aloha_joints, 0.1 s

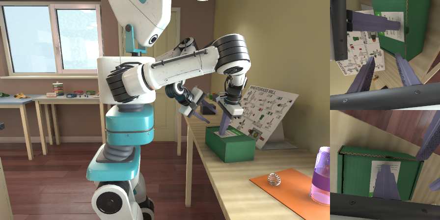R joints 108 21 -116 92 -59 55 49, 458 6 108, -5 34 -94, -16 93 34, 0. L joints 119 -9 -115 121 76 -102 53, 414 58 172, 73 39 -55, -57 -10 -82, 50. Torso joints 383. Base. Camera 135 -845 420, 6 97 -23, 100 -6 0
[2.071, -0.149, -2.000, 2.106, 1.321, -1.781, 0.922, 0.39, 1.889, 0.358, -2.016, 1.613, -1.035, 0.962, 0.863, 0.00, 0.383, 0.000, 0.000, 0.000]

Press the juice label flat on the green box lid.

[2.193, -0.066, -1.983, 2.151, 1.374, -1.729, 0.852, 0.70, 1.950, 0.396, -1.980, 1.615, -0.995, 1.032, 0.843, 0.31, 0.384, 0.000, 0.000, 0.000]
